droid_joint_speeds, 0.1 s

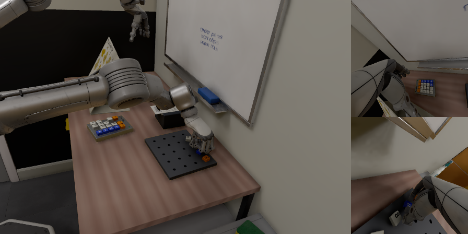R joints 97 37 -120 68 89 -78 127, 786 -313 786, -5 -1 -100, 20 -98 0, 6, tips 17 35 122, 18 67 124, 7 47 80, -10 43 72. L joints 116 41 -96 47 -91 81 -122, 799 162 1114, 0 0 -100, -87 -50 0, 104, tips 9 10 133, 25 -112 135, 6 -113 135, -11 -113 131. Torso joints 569. Base. Camera 214 -817 1379, 56 65 -51, 79 -61 8

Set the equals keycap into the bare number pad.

[0.00, 0.00, 0.00, -0.01, 0.00, 0.00, -0.01, 0.97, -0.005, 0.013, -0.009, 0.000, 0.001, -0.011, 0.000, 0.000, 0.000, 0.000, 0.000, -0.016, 0.00, 0.00, 0.00, 0.00, 0.00, 0.00, 0.00, 0.00, 0.000, 0.000, 0.000, 0.000, 0.000, 0.000, 0.000, 0.000, 0.000, 0.000, 0.000, 0.000, 0.000, 0.000, 0.000, 0.00]
